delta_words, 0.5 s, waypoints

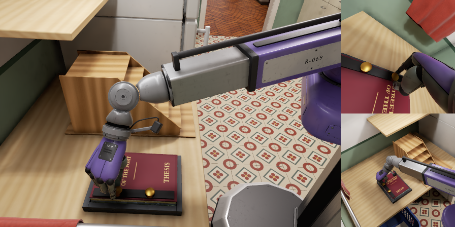R -113 519 351, 0 100 0, -31 0 -95, 2, tips 10 30 121, 17 63 122, 7 33 70, -8 28 64, -17 31 56. Base. Camera 576, 3 62 79, 100 -4 0

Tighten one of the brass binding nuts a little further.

R right 2 up 1 tipaway 0 open 14t505492501i499511500m500501511r500500506l500500509 B500500500
